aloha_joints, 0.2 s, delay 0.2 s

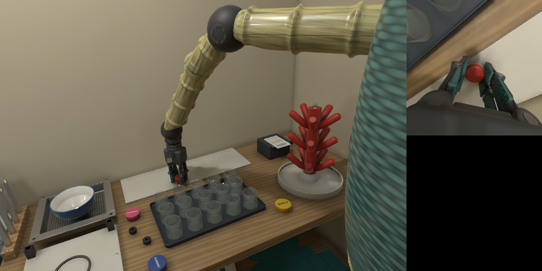R joints 99 -12 -5 62 11 -37 73, 897 -99 34, 0 0 -100, 94 34 0, 32. Torso joints 818. Camera 72 430 673, 70 -58 -42, -67 -74 -9
[1.724, -0.204, -0.081, 1.084, 0.184, -0.643, 1.271, 0.29, 0.818]

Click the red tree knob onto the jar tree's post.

[1.853, -0.182, -0.046, 1.241, 0.166, -0.627, 1.183, 0.20, 0.819]
